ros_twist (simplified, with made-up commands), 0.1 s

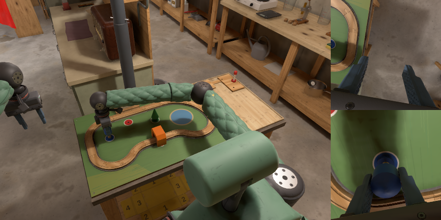R 746 227 73, 0 0 -100, -100 0 0, 39. L 620 479 364, 0 0 -100, -1 100 0, 54. Base. Camera -121 265 965, 67 -29 -68, -41 -91 -2

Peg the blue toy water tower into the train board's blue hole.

right_twist: {linear: {x: 0.001, y: 0.001, z: 0.010}, angular: {x: 0.00, y: 0.00, z: 0.00}}
right_gripper: {position: 0.025}
left_twist: {linear: {x: 0.000, y: 0.000, z: 0.000}, angular: {x: 0.00, y: 0.00, z: 0.00}}
left_gripper: {position: 0.054}
cmd_vel: {linear: {x: 0.000, y: 0.000}, angular: {z: 0.00}}
